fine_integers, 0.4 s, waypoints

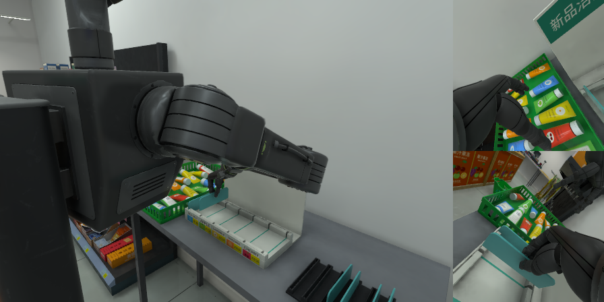R 501 60 113, 1 8 -100, 23 97 8, 0, tips 12 33 105, 20 45 106, 5 45 106, -9 35 48, -18 35 44. L 548 226 212, -2 1 -100, -100 0 2, 81, tips 13 11 103, 20 -89 104, 5 -89 105, -9 -33 56, -18 -32 50. Base. Camera -206 -424 535, 82 50 -28, 53 -85 1
50133,6029,11260,3600,31158,1213,0,1227,3253,10499,1978,4462,10594,488,4489,10576,-870,3495,4818,-1814,3468,4390,54839,22650,21199,22181,-22180,-399,8060,1265,1061,10321,1986,-8891,10431,525,-8949,10525,-851,-3333,5577,-1833,-3241,5045,0,0,0

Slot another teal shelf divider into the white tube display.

50263,6350,10480,3581,31056,1283,4,1353,4220,10159,1936,3996,10455,460,4006,10350,-884,3508,4792,-1785,3473,4397,54805,22575,21231,22187,-22191,-412,8060,1263,1032,10331,1992,-8897,10429,480,-8951,10525,-853,-3338,5559,-1810,-3230,5060,-3,25,0
